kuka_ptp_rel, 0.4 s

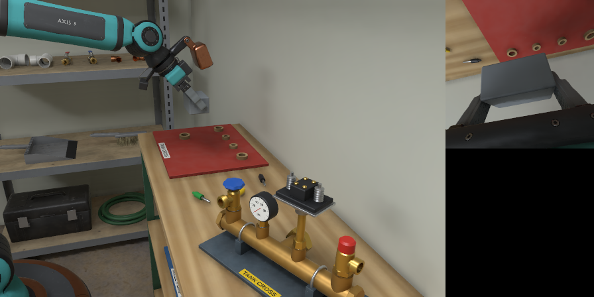R joints -27 -11 114 -15 41 23, 621 239 197, 61 12 -78, -19 98 0, 83. Camera 581 -829 494, 10 92 -39, 99 -11 0

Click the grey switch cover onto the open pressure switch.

PTP_REL {A1 11.75, A2 -1.39, A3 -3.70, A4 13.19, A5 4.53, A6 -21.60}
GRIP(69.6)
